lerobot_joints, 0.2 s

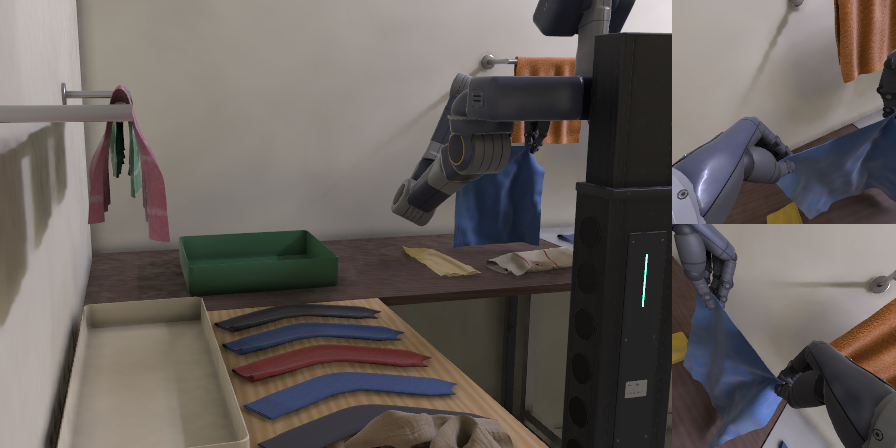R joints 21 61 -16 103 40 -106 2, 543 -169 285, 22 12 -97, 89 38 25, 0, tips 15 41 124, 19 51 126, 4 43 123, -13 47 122, -27 49 109. L joints 5 64 -31 103 22 -102 45, 545 22 288, 24 -31 -92, -97 0 -25, 0, tips 15 -38 126, 21 -52 126, 4 -51 126, -12 -47 122, -28 -49 110. Torso joints 475. Base. Camera -1286 880 468, 95 -26 -19, -26 -96 0
{"right_j1.pos": 20.8, "right_j2.pos": 61.5, "right_j3.pos": -16.4, "right_j4.pos": 102.6, "right_j5.pos": 39.7, "right_j6.pos": -106.2, "right_j7.pos": 2.1, "right_grip.pos": 0, "right_thumb_x.pos": 14.8, "right_thumb_y.pos": 41.1, "right_thumb_z.pos": 124.3, "right_index_x.pos": 19.4, "right_index_y.pos": 51.4, "right_index_z.pos": 125.9, "right_middle_x.pos": 4.5, "right_middle_y.pos": 42.9, "right_middle_z.pos": 123.3, "right_ring_x.pos": -12.9, "right_ring_y.pos": 47.2, "right_ring_z.pos": 121.9, "right_little_x.pos": -27.5, "right_little_y.pos": 49.3, "right_little_z.pos": 109.4, "left_j1.pos": 5.1, "left_j2.pos": 63.6, "left_j3.pos": -30.5, "left_j4.pos": 103.2, "left_j5.pos": 22.0, "left_j6.pos": -102.5, "left_j7.pos": 45.3, "left_grip.pos": 0, "left_thumb_x.pos": 15.1, "left_thumb_y.pos": -38.3, "left_thumb_z.pos": 125.5, "left_index_x.pos": 20.9, "left_index_y.pos": -52.0, "left_index_z.pos": 126.1, "left_middle_x.pos": 4.1, "left_middle_y.pos": -50.6, "left_middle_z.pos": 126.1, "left_ring_x.pos": -12.1, "left_ring_y.pos": -47.2, "left_ring_z.pos": 121.7, "left_little_x.pos": -27.8, "left_little_y.pos": -49.2, "left_little_z.pos": 109.5, "t1.pos": 474.6, "forward.pos": 0.0, "left.pos": 0.0, "turn_left.pos": 0.0}

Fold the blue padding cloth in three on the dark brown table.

{"right_j1.pos": 24.2, "right_j2.pos": 61.7, "right_j3.pos": -17.1, "right_j4.pos": 102.4, "right_j5.pos": 48.1, "right_j6.pos": -105.9, "right_j7.pos": -4.1, "right_grip.pos": 0, "right_thumb_x.pos": 17.1, "right_thumb_y.pos": 58.9, "right_thumb_z.pos": 117.5, "right_index_x.pos": 19.4, "right_index_y.pos": 37.6, "right_index_z.pos": 120.8, "right_middle_x.pos": 4.7, "right_middle_y.pos": 42.3, "right_middle_z.pos": 123.0, "right_ring_x.pos": -12.8, "right_ring_y.pos": 47.6, "right_ring_z.pos": 121.9, "right_little_x.pos": -27.5, "right_little_y.pos": 49.2, "right_little_z.pos": 109.4, "left_j1.pos": 5.4, "left_j2.pos": 63.6, "left_j3.pos": -31.6, "left_j4.pos": 105.7, "left_j5.pos": 22.6, "left_j6.pos": -104.5, "left_j7.pos": 47.1, "left_grip.pos": 0, "left_thumb_x.pos": 16.8, "left_thumb_y.pos": -60.5, "left_thumb_z.pos": 116.9, "left_index_x.pos": 19.7, "left_index_y.pos": -38.1, "left_index_z.pos": 121.1, "left_middle_x.pos": 4.7, "left_middle_y.pos": -44.6, "left_middle_z.pos": 122.8, "left_ring_x.pos": -12.1, "left_ring_y.pos": -47.7, "left_ring_z.pos": 121.6, "left_little_x.pos": -27.7, "left_little_y.pos": -49.1, "left_little_z.pos": 109.5, "t1.pos": 473.9, "forward.pos": -0.1, "left.pos": 0.0, "turn_left.pos": 0.0}
